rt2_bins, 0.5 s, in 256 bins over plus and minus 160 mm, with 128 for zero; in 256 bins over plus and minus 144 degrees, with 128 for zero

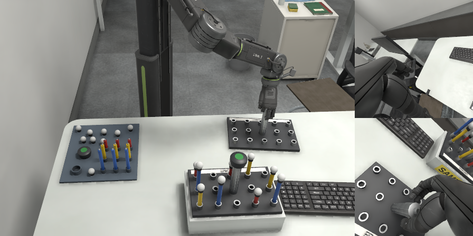R 517 -227 126, -12 32 -94, 33 -88 -34, 37, tips 11 14 104, 20 63 105, 5 64 105, -8 35 49, -18 33 44. L 565 -68 613, 0 0 -100, -100 0 0, 81, tips 13 10 103, 18 -89 104, 3 -90 105, -11 -90 102, -24 -88 86. Base. Camera 677 -1301 957, -35 68 -64, 89 46 1

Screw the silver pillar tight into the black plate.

0 129 128 128 128 128 147 131 129 128 128 128 129 128 128 128 128 128 127 132 128 128 131 128 128 128 128 128 128 0 128 128 128 128 128 128 128 128 128 128 128 128 128 128 128 128 128 128
